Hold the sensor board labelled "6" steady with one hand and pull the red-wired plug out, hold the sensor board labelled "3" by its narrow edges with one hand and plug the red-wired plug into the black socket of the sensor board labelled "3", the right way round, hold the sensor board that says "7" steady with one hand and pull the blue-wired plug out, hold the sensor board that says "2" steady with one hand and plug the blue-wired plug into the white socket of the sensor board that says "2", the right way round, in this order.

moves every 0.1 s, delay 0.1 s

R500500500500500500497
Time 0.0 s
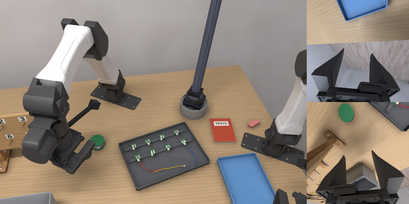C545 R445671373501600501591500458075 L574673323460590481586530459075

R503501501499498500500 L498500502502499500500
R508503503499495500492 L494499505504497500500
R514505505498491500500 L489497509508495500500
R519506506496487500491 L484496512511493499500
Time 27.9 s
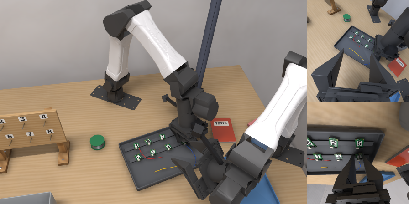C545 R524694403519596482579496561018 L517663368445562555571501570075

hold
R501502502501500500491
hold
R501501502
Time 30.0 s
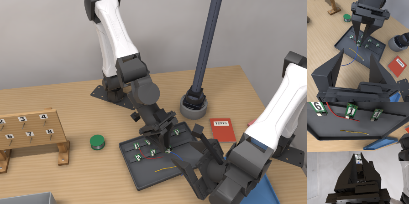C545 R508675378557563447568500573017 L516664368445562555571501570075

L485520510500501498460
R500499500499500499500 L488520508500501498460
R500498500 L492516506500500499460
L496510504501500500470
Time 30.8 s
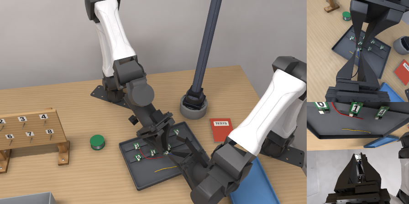C545 R507675377559560446568500573017 L510672372446563556572500570012

L498502502500499503500
L497503505500499506500
L497505506
L497506505
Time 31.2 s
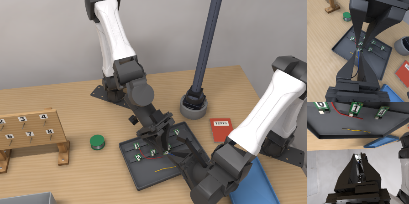C545 R507675377559560446568500573017 L509673373444561556571502570012

L498504503500500500500
hold
R500498499
hold
L499502502501500500494
L499502502501500500494
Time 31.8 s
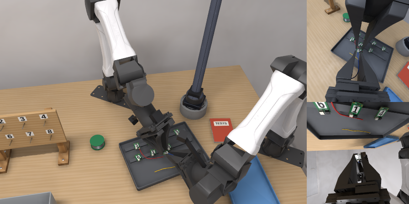C545 R507675377559560446568499573017 L508674373443560555571503570012

L500502502500500500494
hold
hold
hold
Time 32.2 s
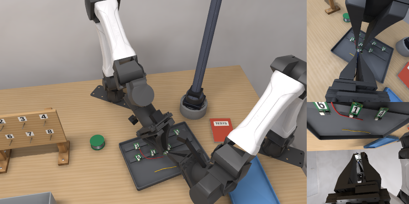C545 R507675377559560446568499573017 L508674373442560555571503571004

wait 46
R496507505503501502500 L499499500500500500500
R490516513508502504500 L499496499500500501500
R484525520512503507500 L498493498500499503500
R480533528516503509500 L497491498
R479534529517503509500 L498490498
R486525523 L498491498500500503500
hold
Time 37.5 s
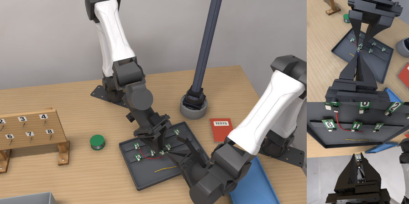C545 R503682382554569452570495572017 L508673373441559555570504571004

hold
hold
R501504509505501504500 L503493495500500500500
R507504515508502506500 L507489491
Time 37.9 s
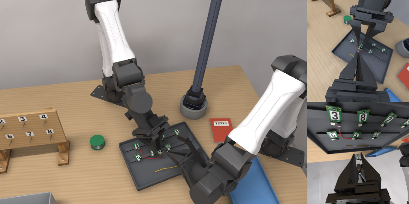C545 R503683384553571454570494571017 L508673373441558555570504571004

R516503520510503509500 L511487489499501499500
R523503523512504511500 L513488489499501498500
R528502525513505512500 L512489490499501497500
R530502526514505513500 L510491492
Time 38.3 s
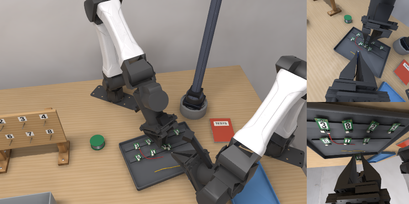C545 R508684391543582462573493568017 L512669369442560556571502571004

R530507525514505512500 L506494495
R528514523512504511500 L502498497500500499500
R521519519510503509500
R514521513507502507500
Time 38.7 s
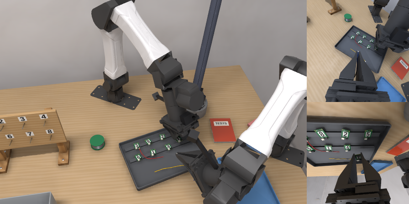C545 R520687400528593475578493562017 L514667368444561556571501570004

R508518507
R503513503 L500500499
R501508500
R500508500
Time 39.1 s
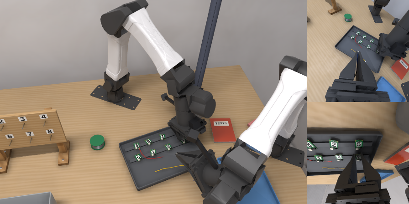C545 R524694404522596481580494560017 L514667368444561556571501570004

R500507501
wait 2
R500504501
R501503501500500500512
hold
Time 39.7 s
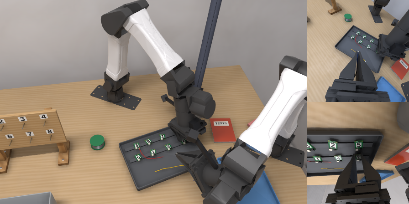C545 R524694404522596481579494560017 L514667367444561556571501570004

hold
hold
R499502500
R499494501
R499485502500501501500
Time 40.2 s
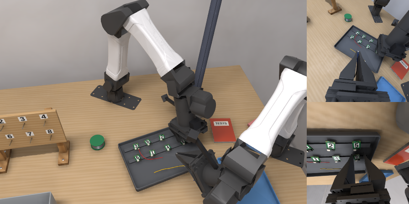C545 R525694404523595481579493560029 L514667367444561556571501570004

R493479501500506501500
R487478502500511500500
R481484505501515500500
R477491506501518501500
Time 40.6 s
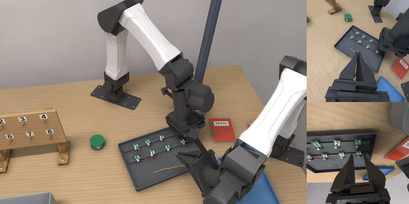C545 R521687405520596480585493552029 L514667367444561556571501570004

R473497507501520502500
R474500508502520502500
R475503507502519501500
R480507505501516501500
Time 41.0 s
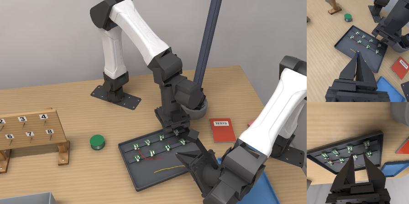C545 R512686407513597478596494528029 L514667367444561556571501570004

R487512503501510501500
R494515501
R498511499
hold
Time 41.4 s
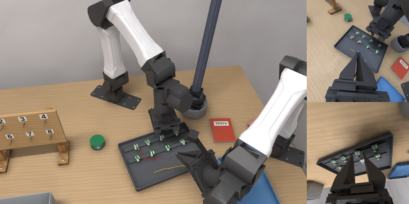C545 R507691409510597478598494517029 L514667367444561556571501570004

R499503499
hold
R498503499
R498507497500501501500
R498511496499502501500
R499512497
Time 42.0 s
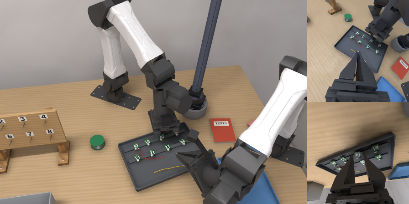C545 R507692408509597477598495517029 L514667367444561556571501570004

R499510498
R500507498
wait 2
R499503499
R500501500500501501494
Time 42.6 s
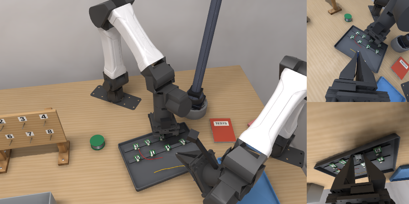C545 R507695408509597477599495516029 L514667367444561556571501570004

R499501499
hold
R500501500500500500500
R500501500500500500494
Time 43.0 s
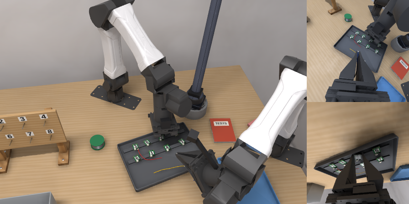C545 R507695408509597477599495516023 L514667367444561556571501570004

hold
R499501500500500501491
hold
R499500499500500500500
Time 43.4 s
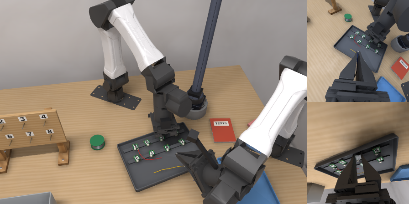C545 R507695408508597477599495516017 L514667367444561556571501570004

R500492499499500500500
R501484497498498499500
R500477490494495497500
R501475484490491496500
R500476479488489495500
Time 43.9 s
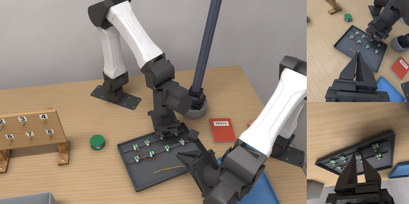C545 R507690406510596474598494519017 L514667367444561556571501570004

R500479477487487494500
R501484476486487493500
R502488476486487493500
R501491477487487493500
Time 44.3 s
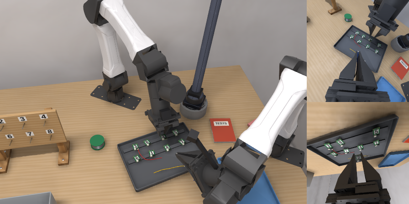C545 R507682398522589461593492536017 L514667367444561556571501570004

R501491478487487494500
R501491477486487494500
R502491477486487493500
R501492477486487493500
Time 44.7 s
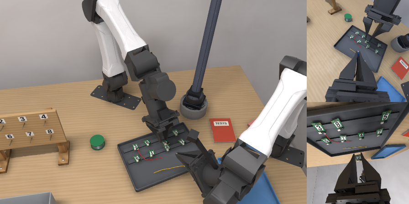C545 R507679389537579451585493553017 L514667367444561556571501570004

R500492478487487494500
R500492480488488495500
R500493482489489495500 L500501500
R500496487492492496500 L496507505
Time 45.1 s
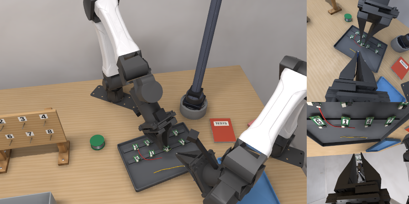C545 R507676380552566446574497567017 L514667367444561556571501570004

R499498491495494497500 L492513509499500499500
R500500495 L490515512
R500501498 L490512510500500499500
L494508506
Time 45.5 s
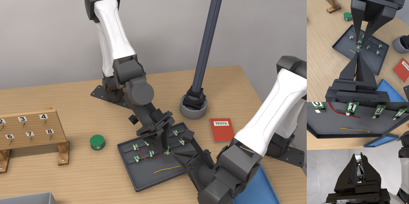C545 R508674376559559446568500573017 L512670370445562555571501570004

hold
hold
hold
L500502502500500500500
L499501502500500501500
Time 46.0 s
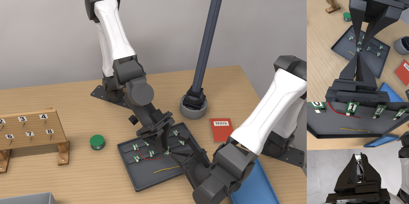C545 R508674376559559446568500573017 L510671372444562555571501570004

L498501502
L498502502
L498503503
L498503503
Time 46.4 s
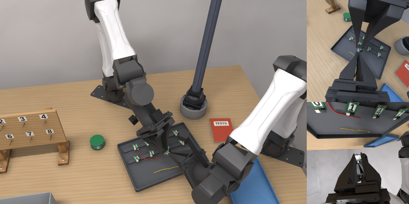C545 R508674376559559446568500573017 L509672372444562555571502570004

hold
L499501502
hold
hold
R512471485487497494500 L501508505500501497500
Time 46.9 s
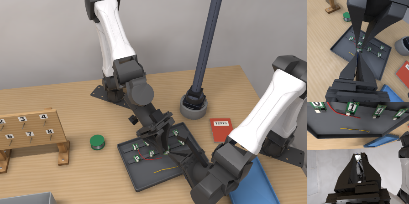C545 R508674376559559446568500573017 L509673373444562555571502570004

R523439470474494487500 L503515510500502494500
R532405459462492481500 L505522514499504492500
R540376452452490476500 L507528518499505490500
R542371452449490476500 L507529518499505489500
R540376453451490477500 L506528518499505490500
R532403459461492481500 L505523514499504492500
R524432466472494486500 L503517510500503494500
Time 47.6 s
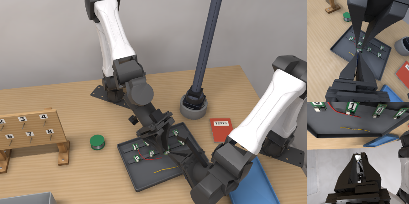C545 R508673376560558445567500574017 L509673373444562555571502570004

R517455475481496491500 L502512507500502496500
R511475484489498495500 L501508504500501497500
R506486490494499497500 L501505503500501498500
R502494494497500499500 L500503502500500499500
R502495496498500499500 L500503501
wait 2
R499504502502500501500 L500500501500501500500
R494512507505501503500 L500498500500500501500
R495512507505501503500 L499497501
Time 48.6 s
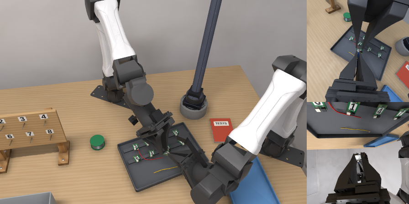C545 R507675376559560446568500574017 L509673372443561555570502571004

hold
hold
hold
L500502501502500501500
L500506503503501502500
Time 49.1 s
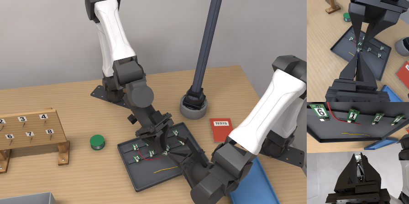C545 R506677378558563447568499573017 L509673372443561555570502571004

L500508504504501502500
L500508502504500502500
hold
hold
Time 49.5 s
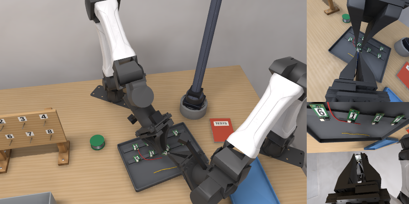C545 R506677378558563447568499573017 L509675373442557558571501571004

hold
L500502503
L499503505500501500500
L498503504
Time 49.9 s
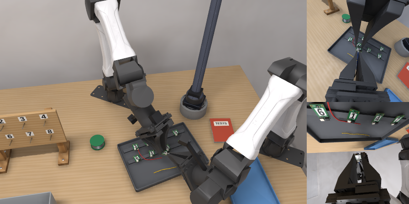C545 R506677378558563447568499573017 L509676374442557558571501570004

L497502503500500500500
L497502503
hold
hold
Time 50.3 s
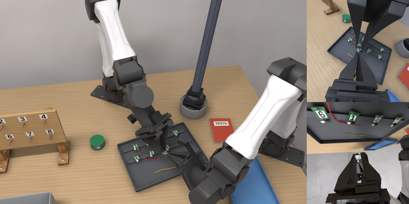C545 R506677378557563448568498573017 L508676374441557558571501571004

L500502502
hold
L500502502501500499500
L500503502501500500500
L499503504
L499503504502501500500
L500503503
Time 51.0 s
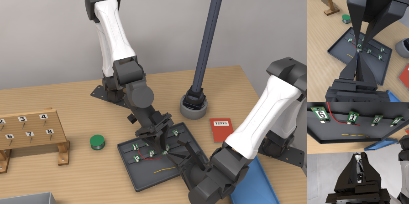C545 R506677378557563448568498573017 L508676375441556558571501571004

hold
L500503502
hold
R502497496498500499500 L500504503
R514471480486498493500 L501511507500502496500
R526439463473495486500 L502518512499503493500
R537403452459492479500 L504526516498504490500
R546372445447490474500 L505533520498505488500
R548365444445489473500 L505534521498506488500
R546371446447489474500 L505532520
R539398454458491479500 L504526516499504490500
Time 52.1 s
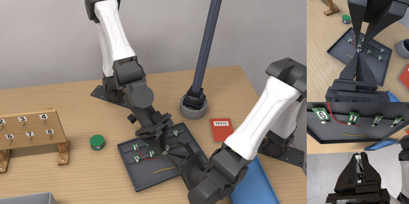C545 R507676378558562447568499573017 L507677375441556559571500570004

R530428462469494484500 L503519512499503493500
R521453472479496489500 L502514508499502495500
R512474482488498494500 L501509505500501497500
R507486489493499496500 L501506503500501498500
R503495494497500498500 L501504502500501499500
R503496495498500499500 L501503502
R503496495
hold
R503496495
R505490492495499497500 L501504503
R516460475482497491500 L502511508499502496500
R532423459467493484500 L504520513499503492500
R541383446452491476500 L507528519498505489500
R550348438440488470500 L509534523498506487500
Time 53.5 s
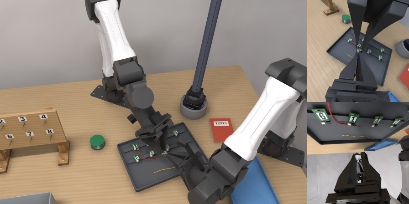C545 R507677378558563448568499573017 L507677375441556559571500571004

R551341438437487469500 L509535524498506486500
R549346440439487470500 L509533523498506487500
R540377447451490476500 L507525519499505490500
R530413456464493482500 L505519514499504493500
